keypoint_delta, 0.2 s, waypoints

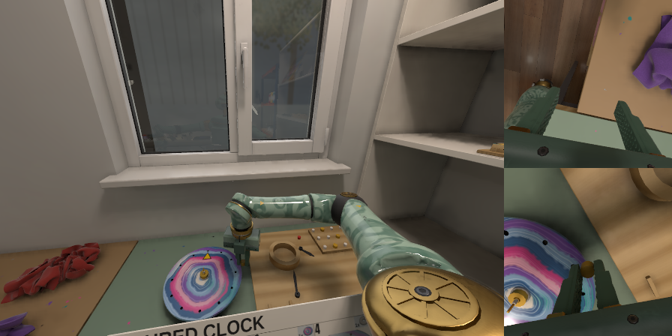R -30 490 422, 1 100 0, 99 -1 -17, 16. L -566 394 -1, 0 100 -1, -17 1 99, 70. Base. Camera 576, 0 35 94, 100 0 0

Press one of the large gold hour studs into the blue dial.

R477506493505499500490499502 L498500499504499502504500502 B500500500
